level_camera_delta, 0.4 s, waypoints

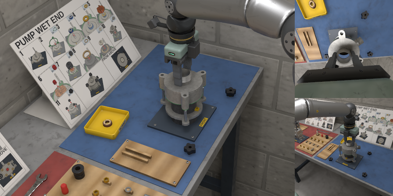R 44 696 955, 0 100 0, 50 0 86, 45. Camera 1714, -5 62 78, 100 8 0

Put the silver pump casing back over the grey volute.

R500524500500500500490
